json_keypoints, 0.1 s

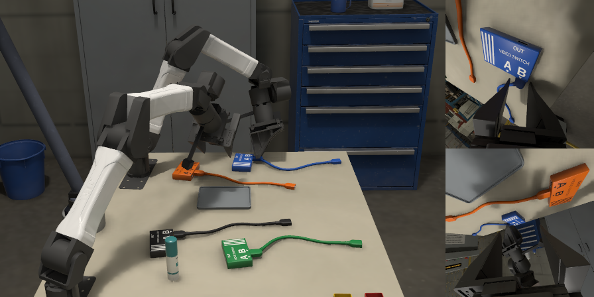R 295 259 93, 19 66 -72, -96 28 0, 75. L 398 409 21, 25 -41 -88, 3 91 -41, 36. Camera 502 -1209 756, -12 91 -40, 99 12 -2
{"right": {"points": [272.1, 179.9, 180.1, 340.6, 246.0, 93.0, 249.8, 272.9, 93.5]}, "left": {"points": [368.1, 458.1, 126.2, 399.1, 435.2, 9.1, 397.6, 383.7, 32.5]}}

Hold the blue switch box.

{"left": {"points": [369.6, 459.3, 133.5, 400.3, 436.2, 16.4, 398.9, 384.8, 39.8]}}
